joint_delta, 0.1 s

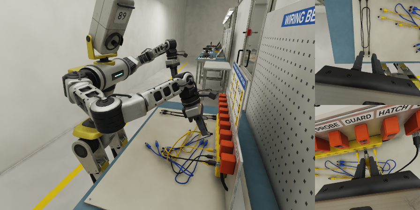R joints 85 38 -78 97 66 -86 56, 553 -154 183, 43 1 -90, 3 -100 0, 14. L joints 147 86 -121 126 -76 99 -151, 331 340 261, 19 -4 -98, -21 -98 0, 24. Torso joints 442. Base. Camera 553 -764 530, -27 88 -38, 95 30 0

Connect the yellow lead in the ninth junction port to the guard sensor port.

R486481494458481520498486 B500500500
